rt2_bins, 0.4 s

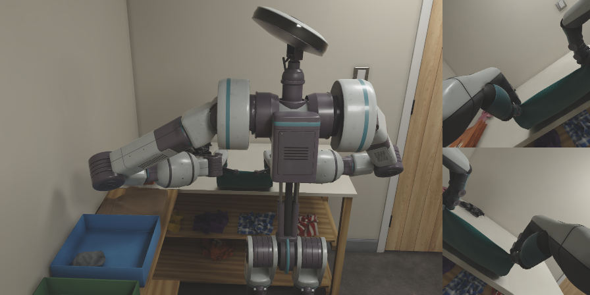R 482 25 935, 56 0 -83, 83 7 56, 0, tips 23 46 154, 30 62 155, 8 60 154. L 481 243 935, 55 -1 -84, -83 7 -55, 0, tips 20 -46 154, 27 -67 155, 6 -64 155. Base. Camera -1253 176 1815, 91 4 -41, 4 -100 0

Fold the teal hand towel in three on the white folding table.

0 143 128 136 128 175 127 255 128 128 128 128 128 128 128 128 128 142 127 135 128 174 128 255 128 128 128 128 128 128 128 128 128 128 128 128
